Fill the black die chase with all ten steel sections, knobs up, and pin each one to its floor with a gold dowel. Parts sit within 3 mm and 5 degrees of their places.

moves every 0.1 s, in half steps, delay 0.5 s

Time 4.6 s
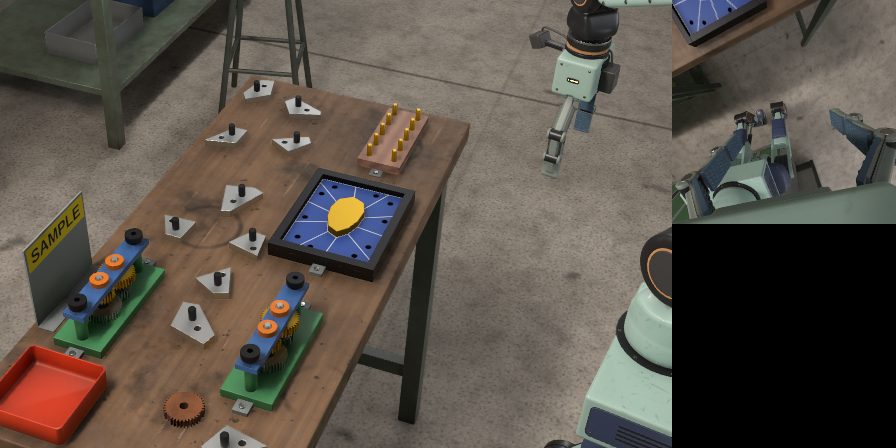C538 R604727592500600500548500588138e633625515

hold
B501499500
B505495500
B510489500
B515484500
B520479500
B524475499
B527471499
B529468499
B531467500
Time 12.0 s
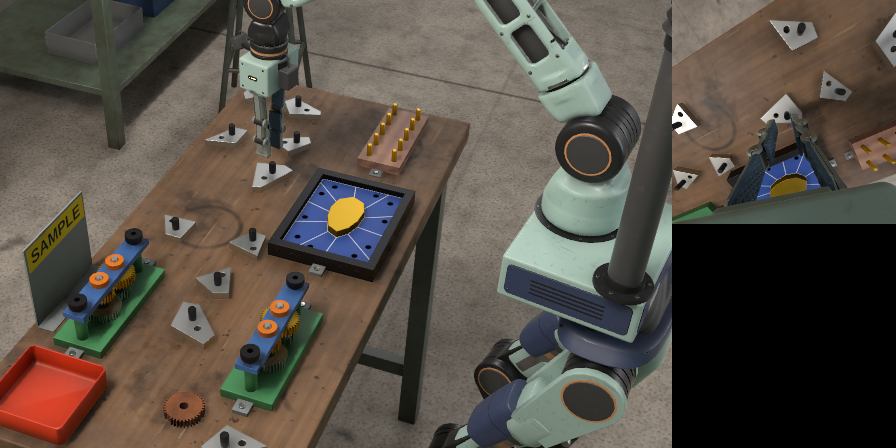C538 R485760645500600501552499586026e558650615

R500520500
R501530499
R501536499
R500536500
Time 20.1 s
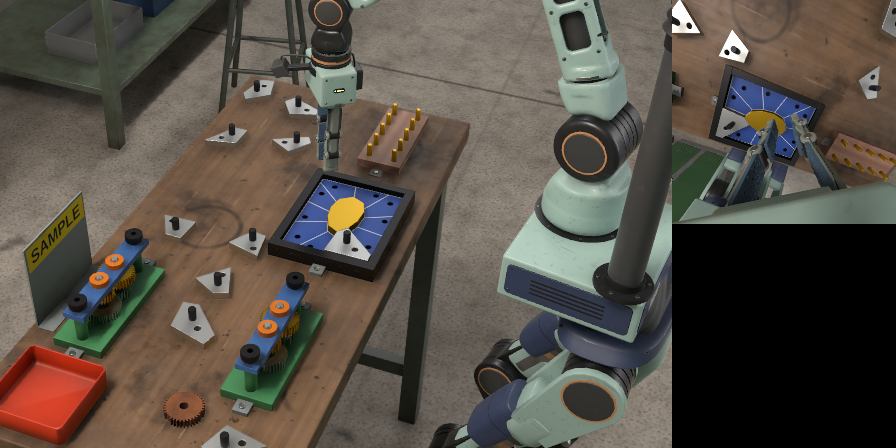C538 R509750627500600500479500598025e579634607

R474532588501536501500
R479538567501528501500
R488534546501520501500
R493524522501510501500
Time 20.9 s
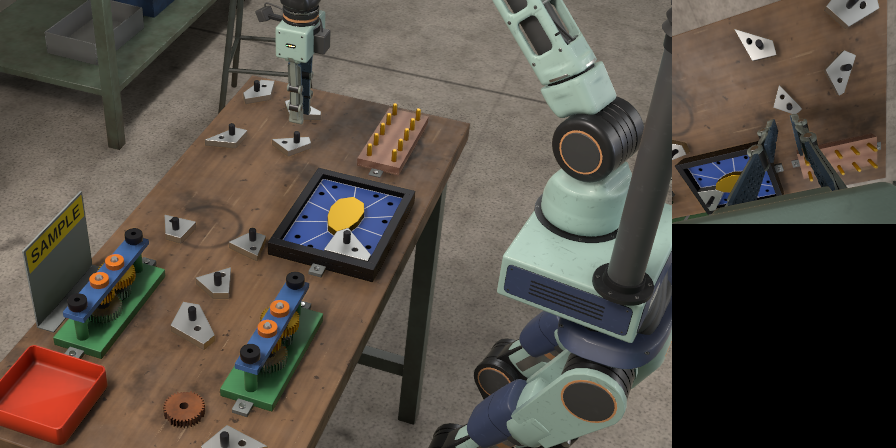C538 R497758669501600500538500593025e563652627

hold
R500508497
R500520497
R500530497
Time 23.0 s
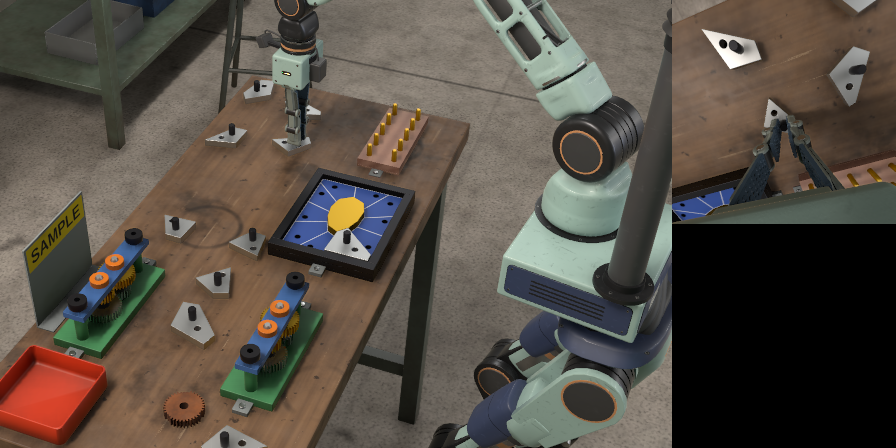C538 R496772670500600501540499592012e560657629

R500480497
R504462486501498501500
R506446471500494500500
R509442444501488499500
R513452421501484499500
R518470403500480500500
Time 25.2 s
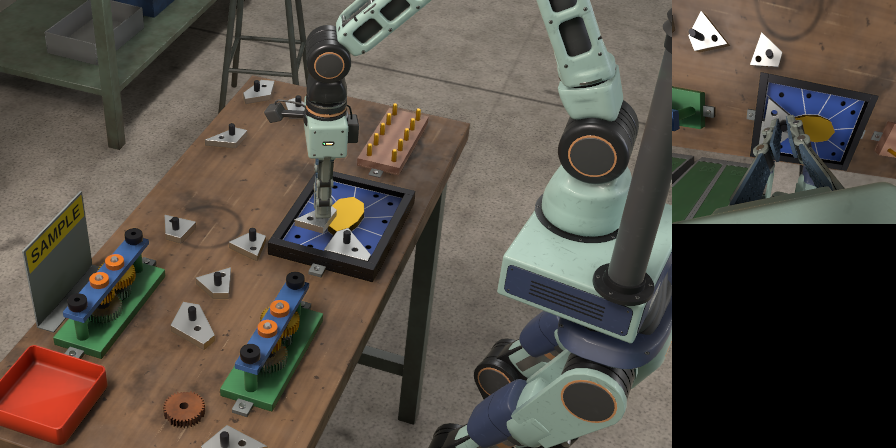C538 R509760595500600502488498599012e576634596

hold
R500502503
R500506503500498500500
R500510503
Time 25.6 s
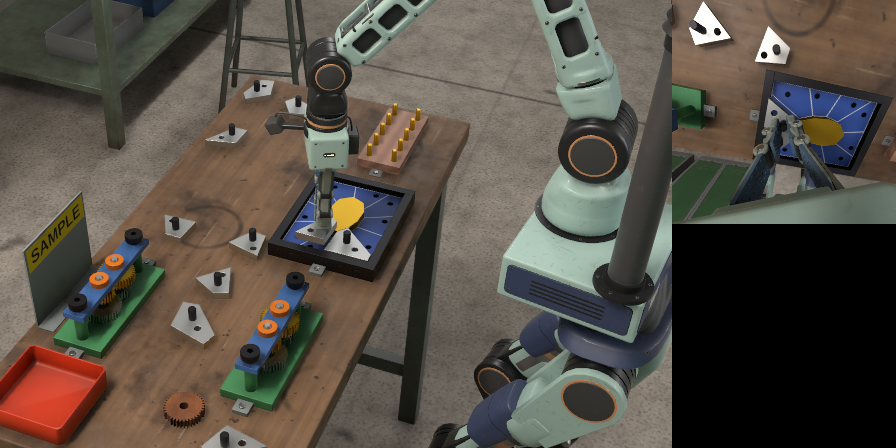C538 R509762594500600501488499599012e575634597

R500510500
R500512500
R499514499
R501514499
R503512500
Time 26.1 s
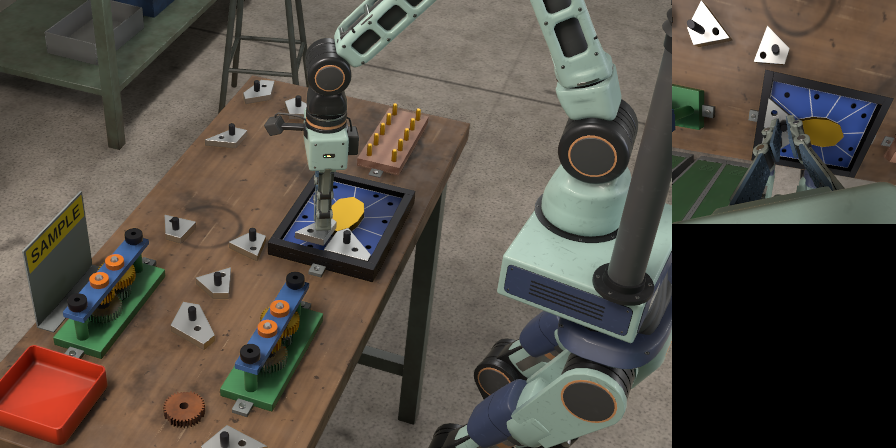C538 R509763594500600501487499599012e574635597

R503506500
hold
R500500500
hold
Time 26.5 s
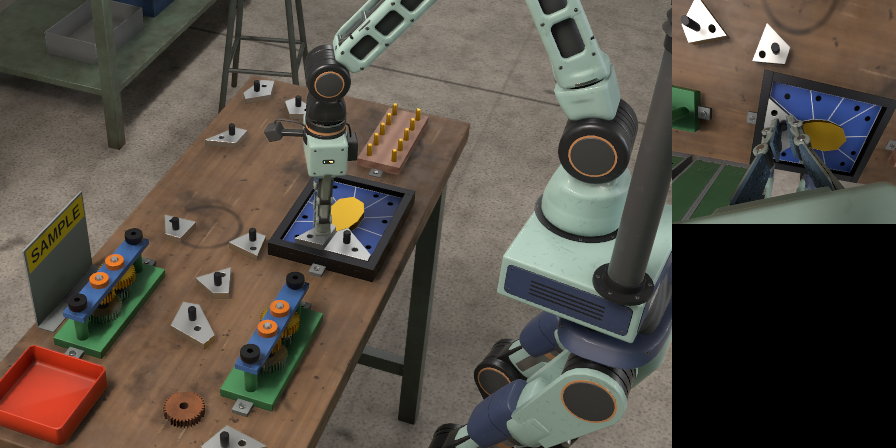C538 R509767594500600501487499599012e572636598

R500502500500500500510
R500502500500500500508
hold
hold
R500498500
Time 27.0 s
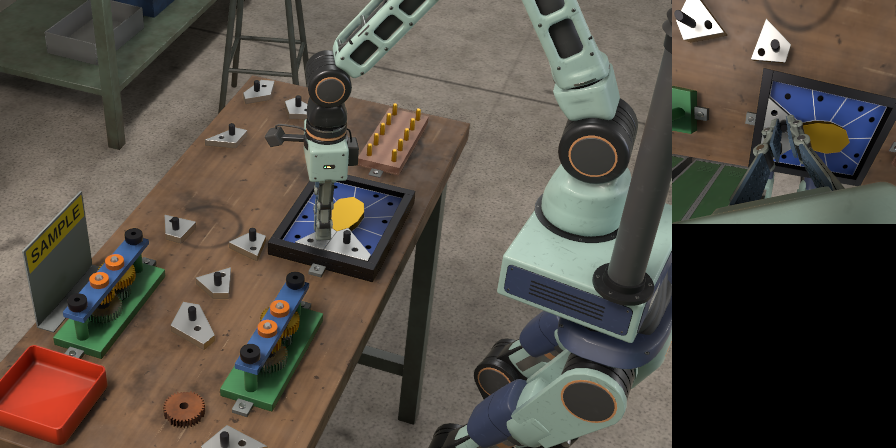C538 R509768594500600501487499599012e571636598

R500490500
R500480500
R499464499
R496452496500500500505
R485454486500494500500
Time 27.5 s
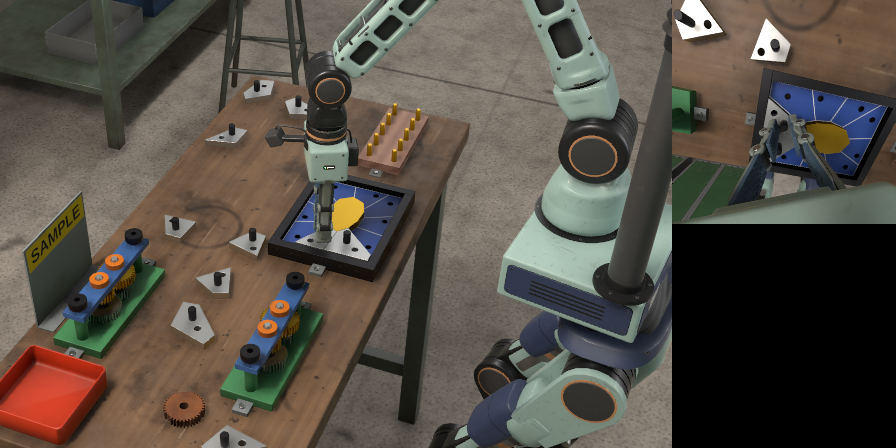C538 R509768594500600501487499599020e571636598

R472464472500488497500
R450478453500482497500
R435492437500476500500
R423500424500470500500
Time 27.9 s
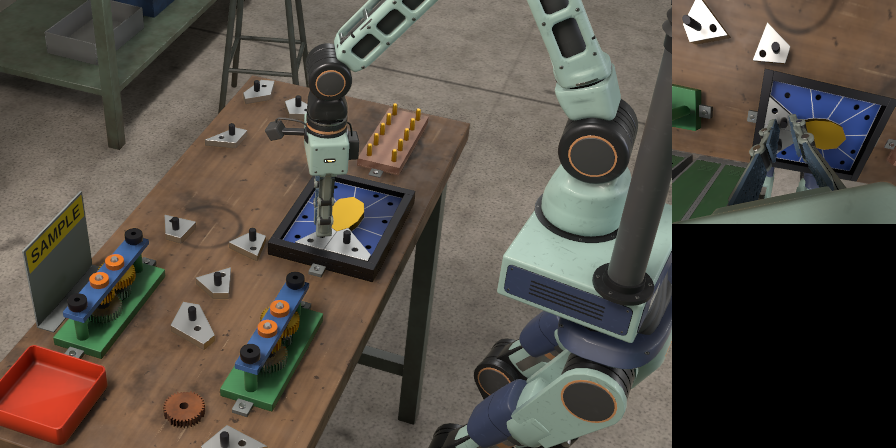C538 R509762594499600501487499599020e576634596

R418500421500468500500
R416500419499468501500
R416500419500468503500
R417500416500468503500
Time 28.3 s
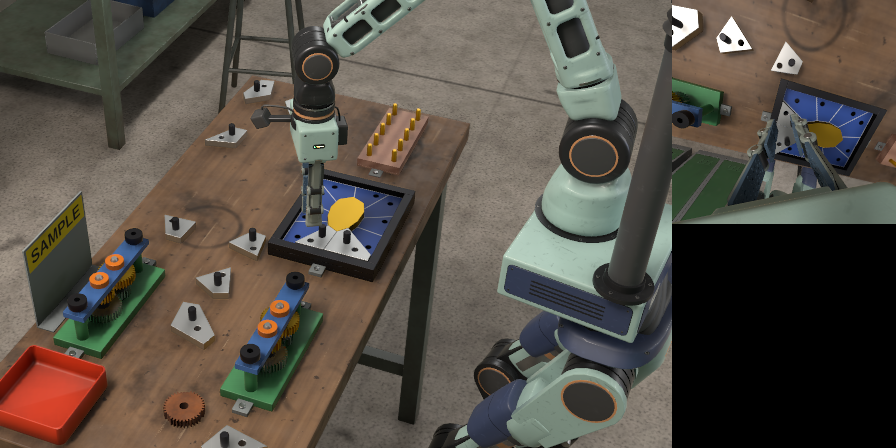C538 R501755586500600501476499597025e570636595

R418502418499468501500
R425502428499472501500
R433502437499476501500
R452510452500482503500
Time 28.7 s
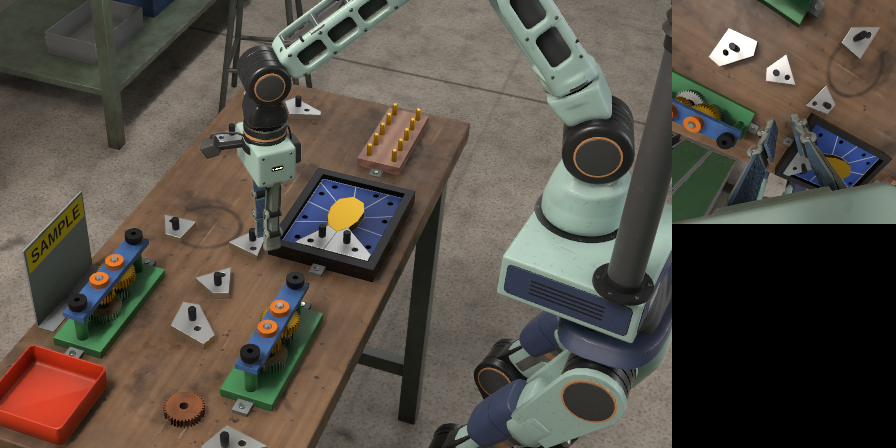C538 R483755569501600501453499588025e555647590

R468520467500488503500
R482522486500494503500
R495518497
R500510500
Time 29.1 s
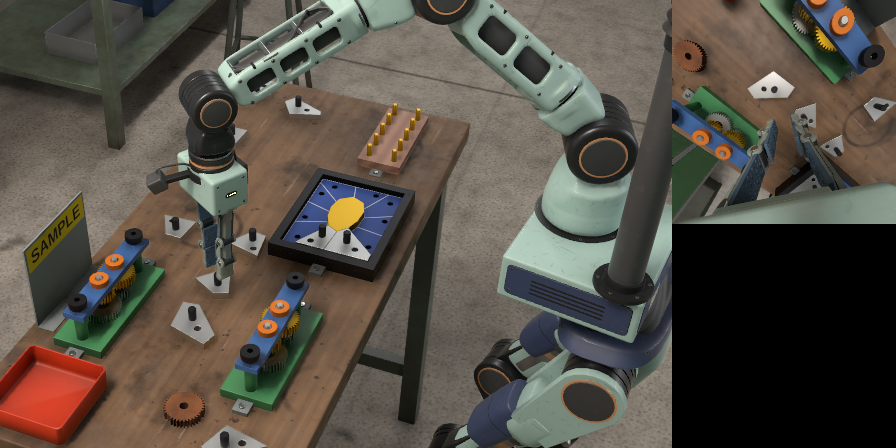C538 R465755552501600501435500576025e541661582

hold
hold
hold
R500508503
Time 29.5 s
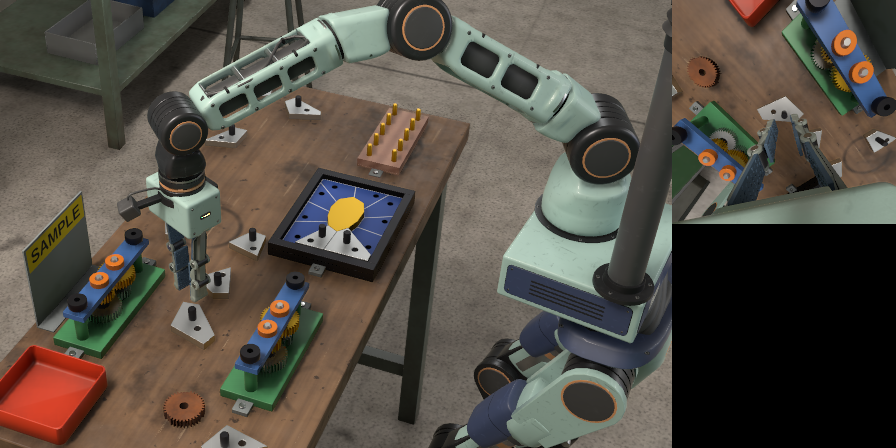C538 R459759546500600501429499570025e537667579

R501518501
R501530501
R501536501
R501536501
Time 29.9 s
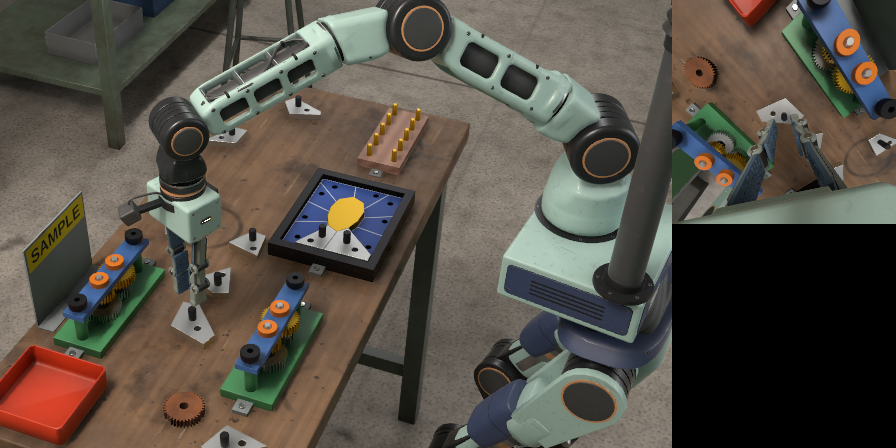C538 R459760546500600501429499570025e537667579

R500532500
R499522499
R500514500
R499508501
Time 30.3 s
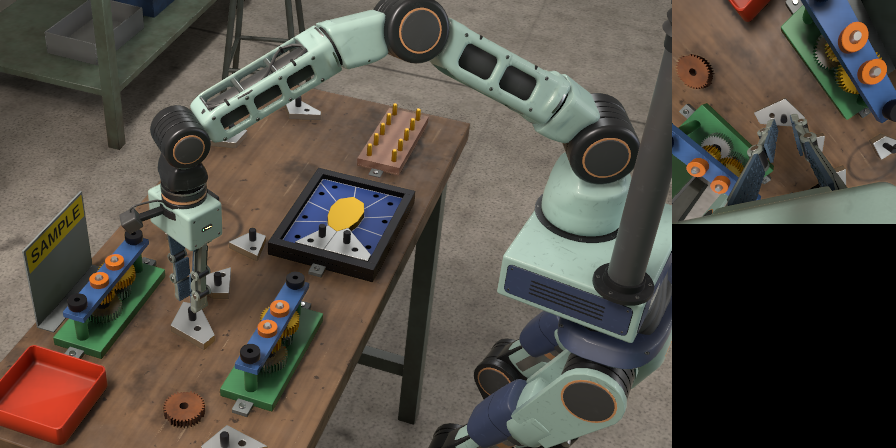C538 R459766546500600501429499570025e536669579

hold
R500500500
R501498499499500501475
hold
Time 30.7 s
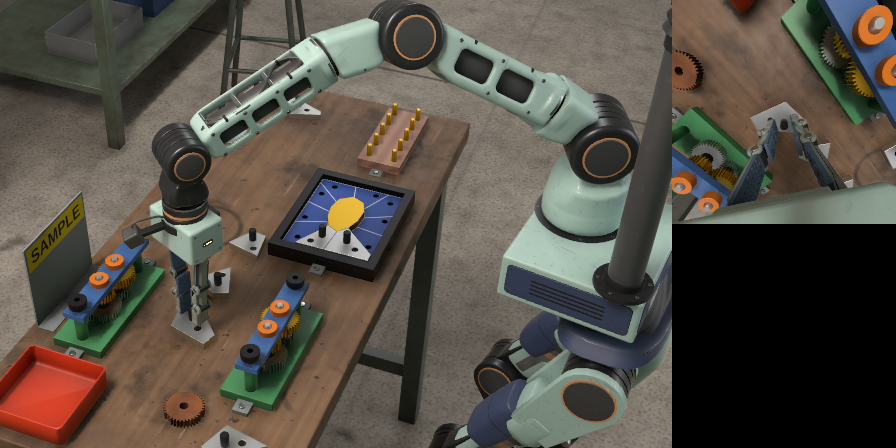C538 R459771546500600501429499570025e535671579

hold
hold
hold
hold
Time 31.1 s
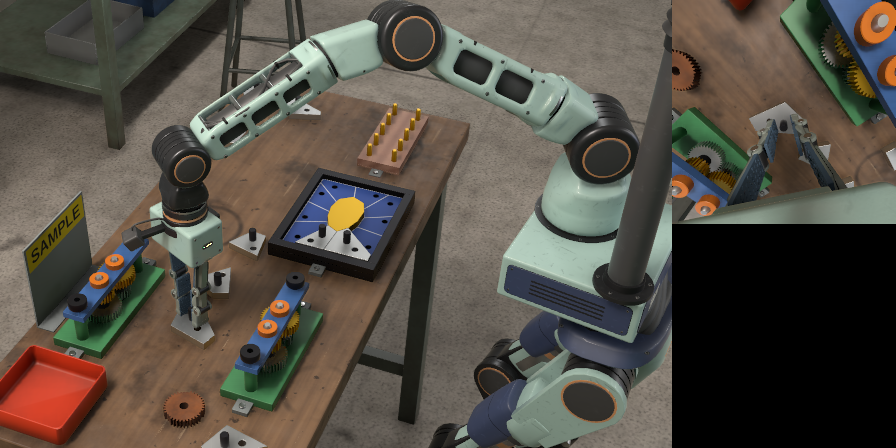C538 R459772546499600501429499570024e535671579

hold
hold
R500492500
R500480500
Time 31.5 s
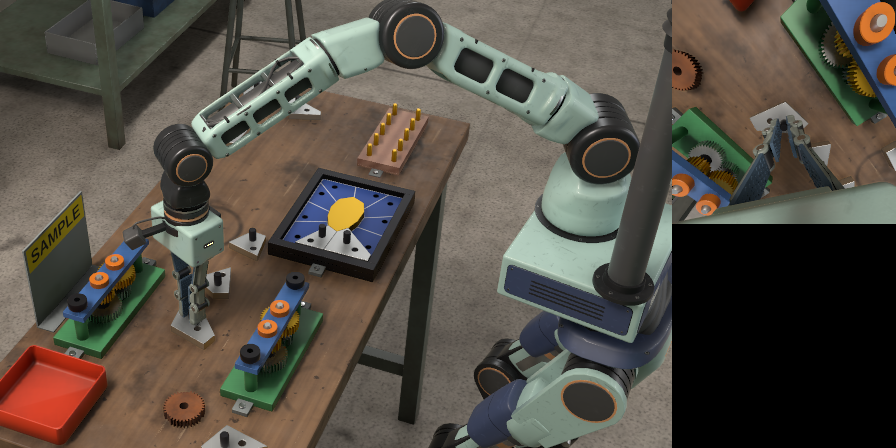C538 R459771546499600500429499570012e535670579

R500458503
R503440506500504500500
R513422518500512500500
R528420531499522499500e535448527
R544430555500536500500
R557448572500548500500
R568466584499558499500
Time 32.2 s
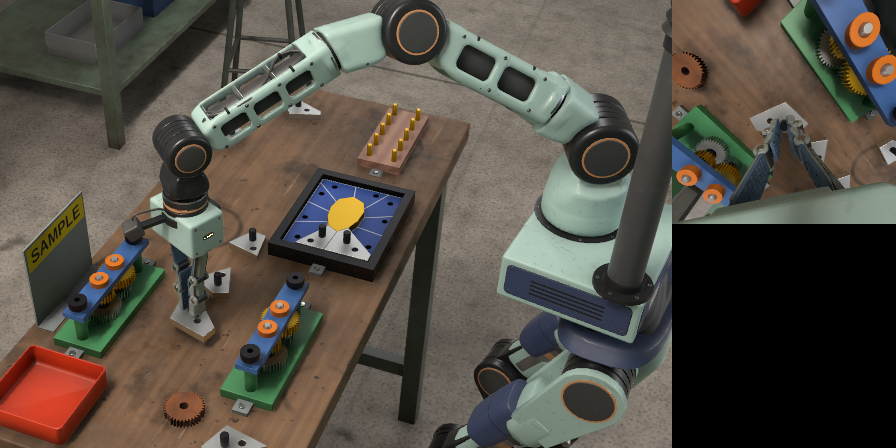C538 R460764547499600501430499571012e537667580

R573482590499560499500
R573494593500562497500
R574498592501562499500
R574504592501562499500
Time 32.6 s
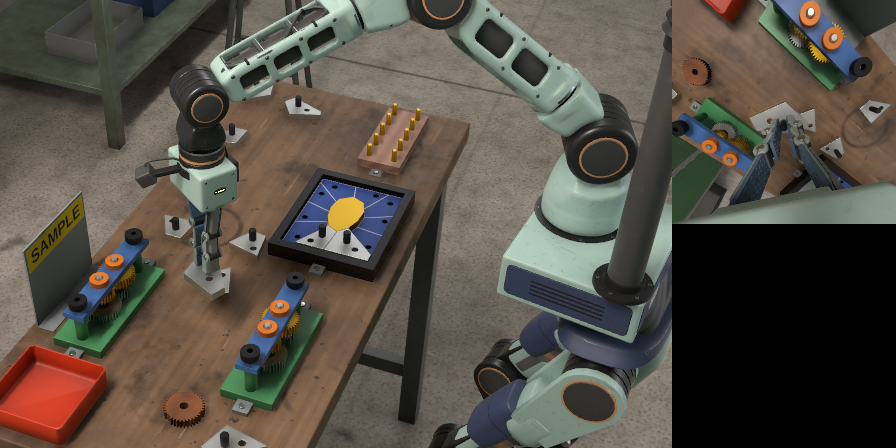C538 R469750558499600500451499587012e548653587

R572512592500562497500
R566526586500558497500
R557538572501548499500
R544544552501536499500
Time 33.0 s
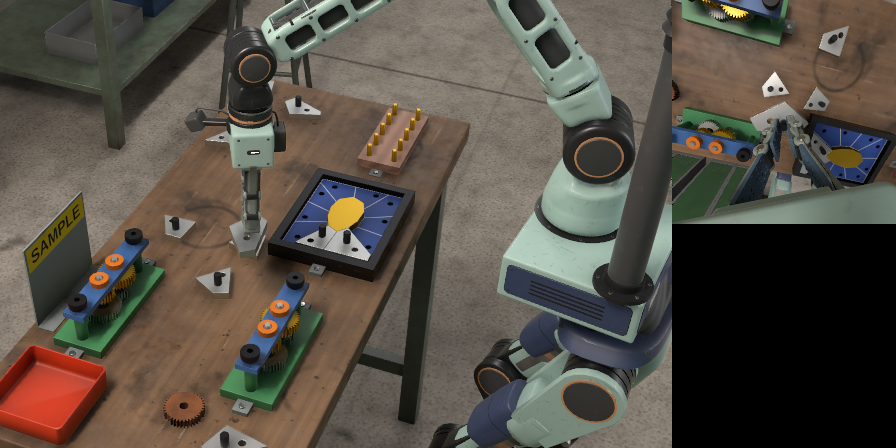C538 R485748578499600500496500600012e564640592

R527540533500522500500
R512528516500512500500
R504516507
hold
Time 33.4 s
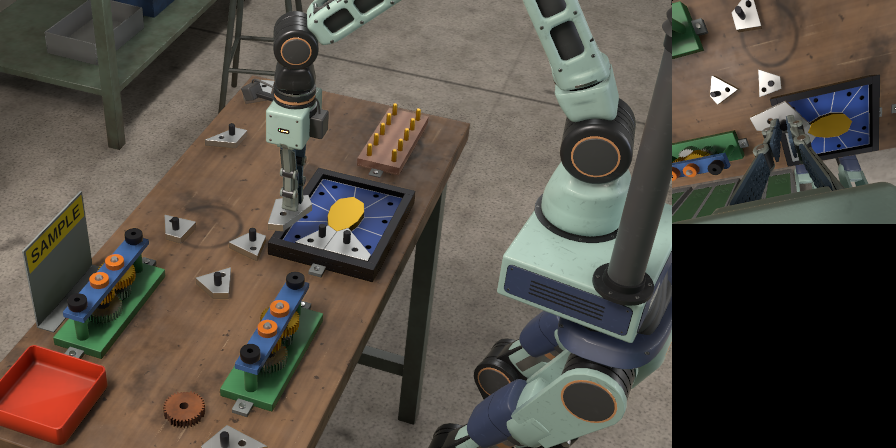C538 R500754596499600500539500592012e573635595

hold
R500496497
hold
hold
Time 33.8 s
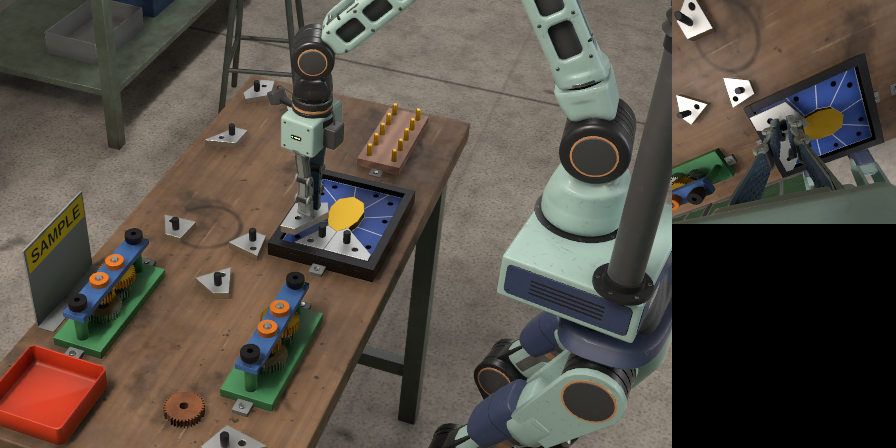C538 R503762601499600500549500587012e572636597

hold
R501500501
R501504501501500501500
R500508500
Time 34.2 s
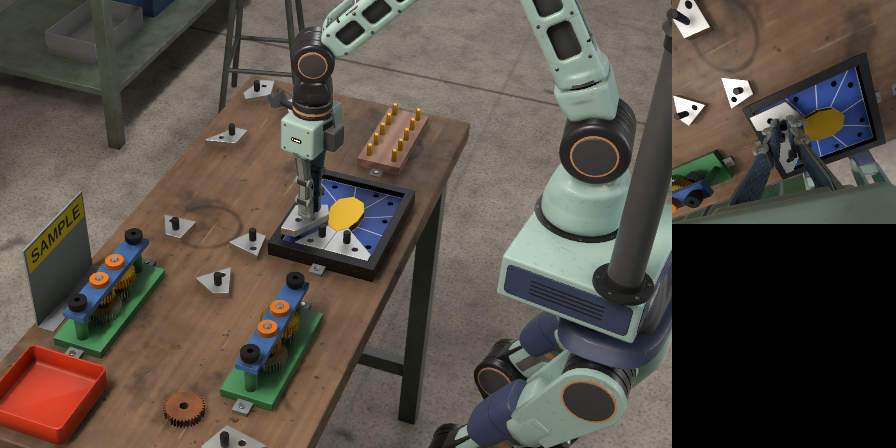C538 R503762601500600500549500587012e571636596

R499510499
R500512500
R500512500
R501512499
R503512500
R503506500
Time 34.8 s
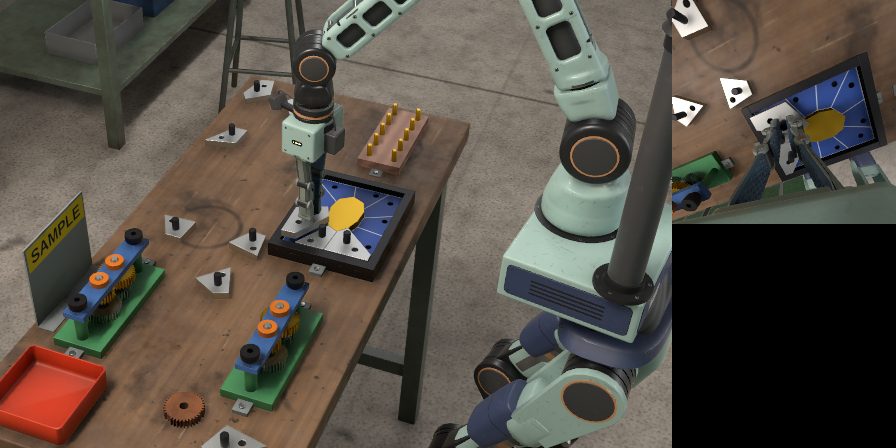C538 R503764601499600501549500587012e570637597

hold
R500498500
hold
R500500500501500499510
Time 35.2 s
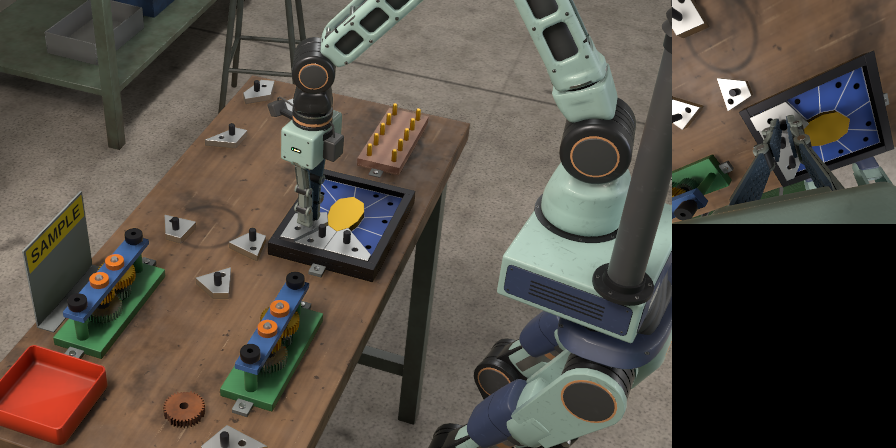C538 R503767601499600501549500587012e569638597

R500500500501500499508
hold
hold
hold
R500492500
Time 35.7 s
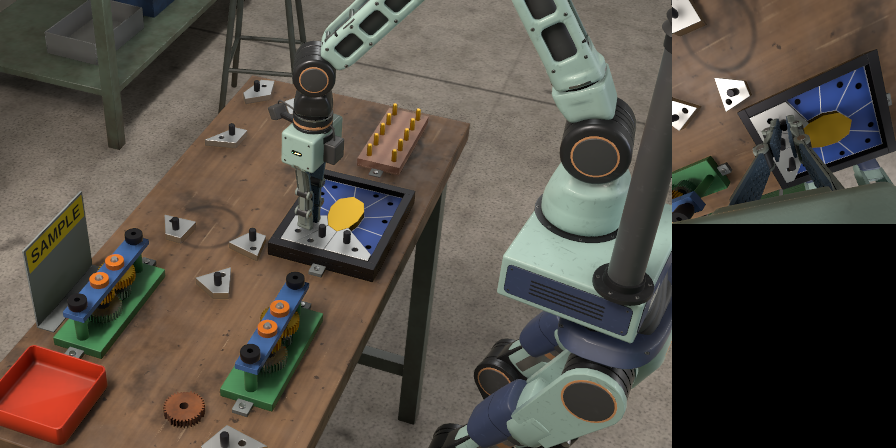C538 R503768601499600501549500587012e568638597

R500480500500500500505
R499460499
R499444493
R496428477
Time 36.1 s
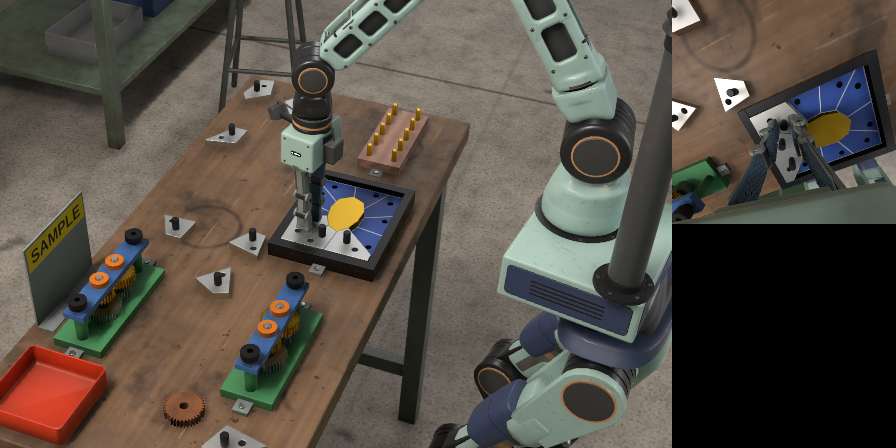C538 R503768601499600502549499587020e568638597

R491422457
R484430428500498500500
R480448405
R475468391501500501500
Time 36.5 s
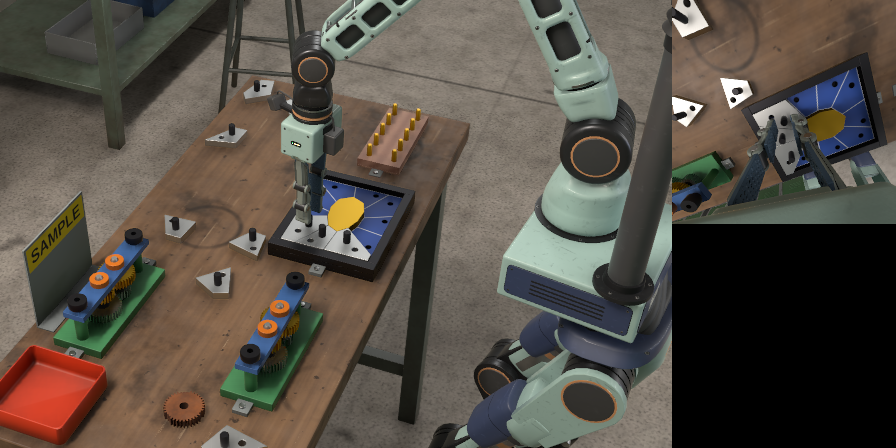C538 R503759600499600502549499587025e573635595

R474484384
R474496384500500503500
R472500382
R474500384
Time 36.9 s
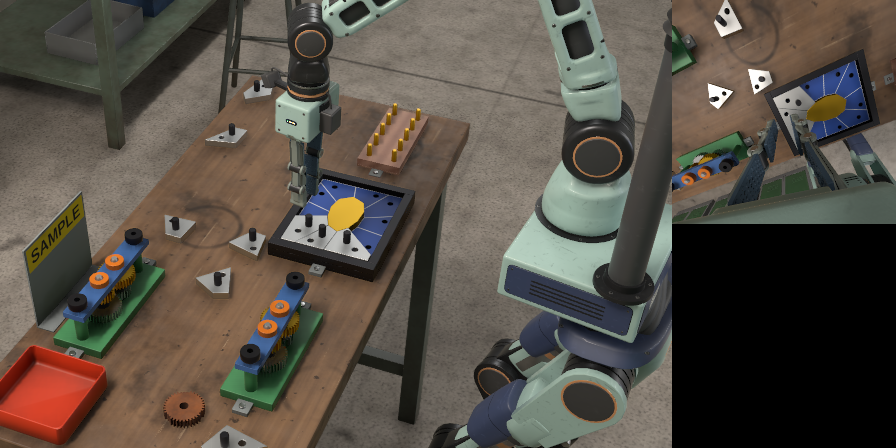C538 R500745586499600502548499588025e578633590

R475500385500500503500
R474500381
R474500381500498503500
R474502384
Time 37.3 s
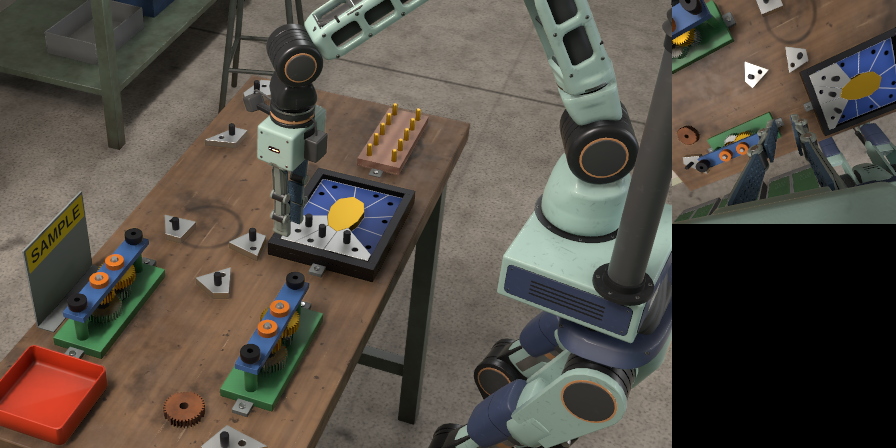C538 R494742560497600503548499588025e571635583

R474502384500500503500
R474502384500500503500
R474504381
R475516385500498503500
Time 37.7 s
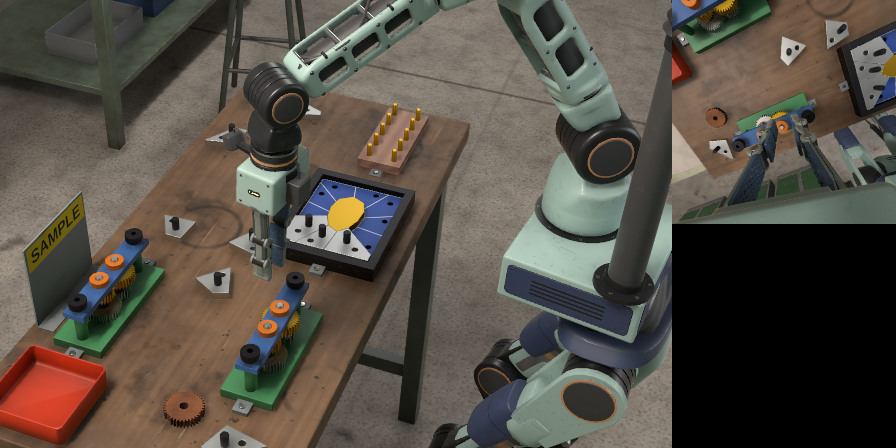C538 R488742535496600503548499588025e562642572

R475530388
R478544407500500503500
R481554425
R487554453498500504500
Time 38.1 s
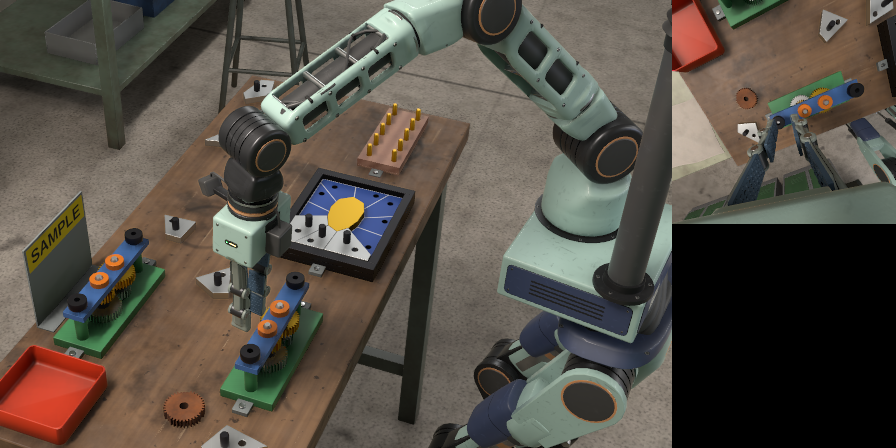C538 R482743509495600504548499588025e553653558

R493548474
R495530491
R497518497
R500510500
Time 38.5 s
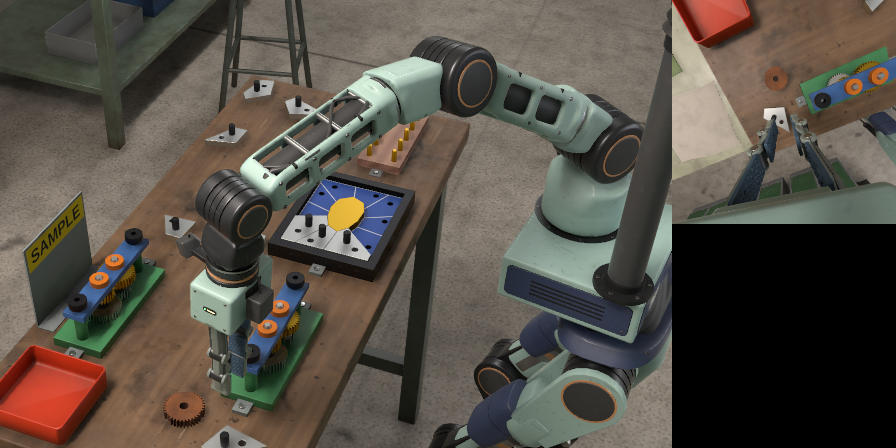C538 R478752488494600505548498588025e547672542

hold
hold
R500508503
R501518501
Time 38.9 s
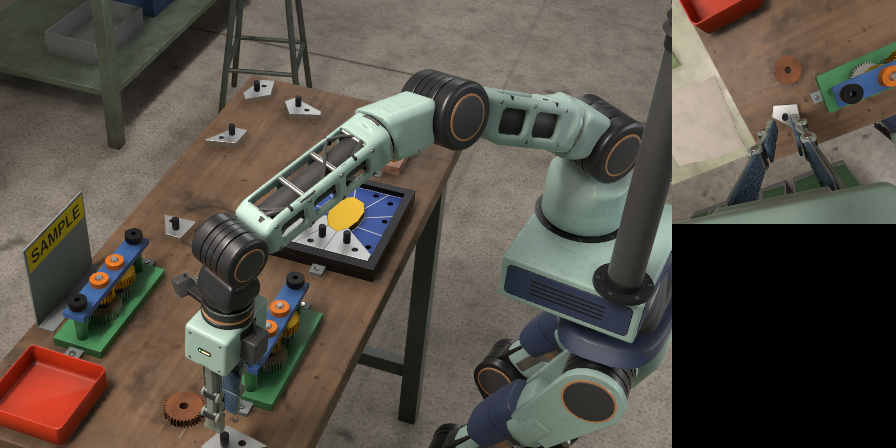C538 R477760484493600505547499588025e546677539

R501528501499500499500
R501536501
R499536501
R500530500
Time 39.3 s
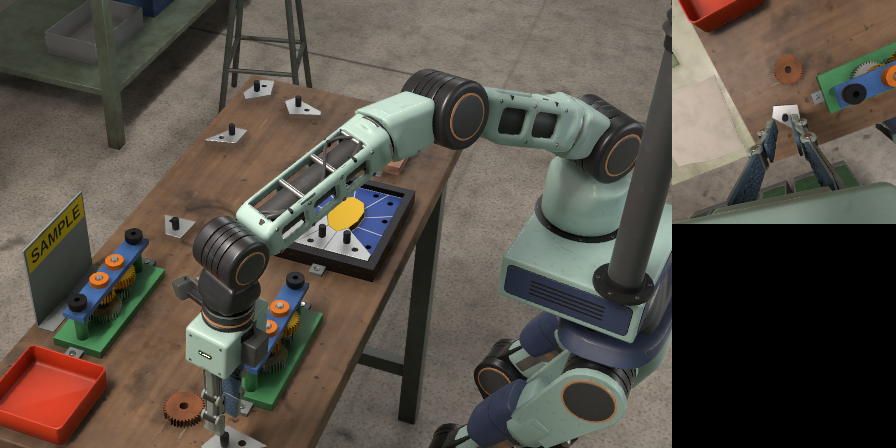C538 R477761484493600504547500588025e546676539

R500522500
R500516500
hold
R500502500
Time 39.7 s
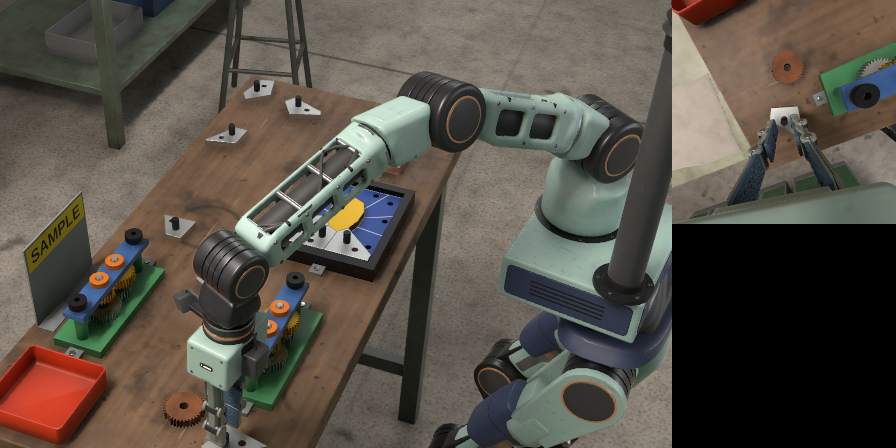C538 R477768484493600504547500588025e545678539

R500498500500500500475
hold
R500500500
Re495500507
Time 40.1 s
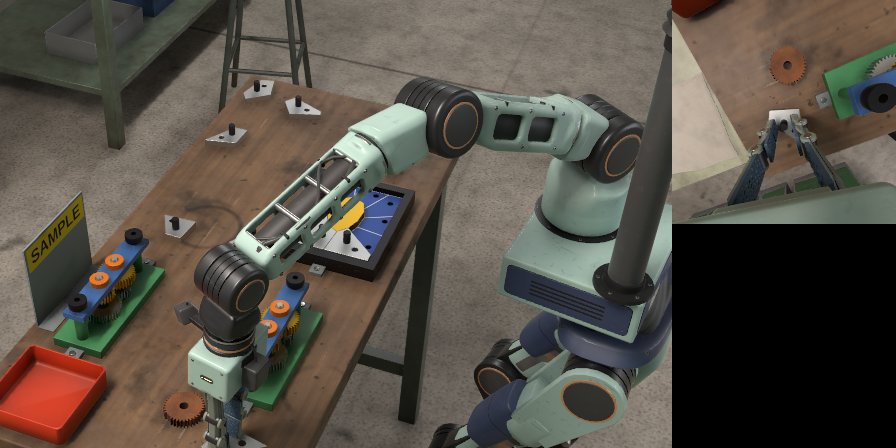C538 R477771484493600504547500588025e544680539

hold
hold
hold
hold
